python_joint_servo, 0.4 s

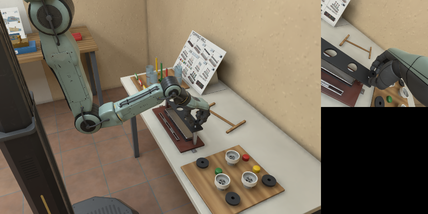R joints 13 -1 114 8 -74 -11, 567 -67 151, 5 0 -100, 100 -3 5, 22, tips 18 35 149, 31 77 150, 8 75 150, -14 52 67. Torso joints 728. Base. Camera 54 -868 898, 32 75 -58, 92 -40 -2
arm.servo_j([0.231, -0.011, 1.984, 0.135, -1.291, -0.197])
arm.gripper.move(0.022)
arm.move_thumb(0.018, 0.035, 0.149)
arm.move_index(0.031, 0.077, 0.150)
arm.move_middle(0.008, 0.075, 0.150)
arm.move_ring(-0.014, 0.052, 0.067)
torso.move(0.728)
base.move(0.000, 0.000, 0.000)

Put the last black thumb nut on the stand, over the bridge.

arm.servo_j([0.233, -0.018, 1.965, 0.137, -1.265, -0.202])
arm.gripper.move(0.007)
arm.move_thumb(0.021, 0.044, 0.147)
arm.move_index(0.030, 0.071, 0.149)
arm.move_middle(0.008, 0.071, 0.148)
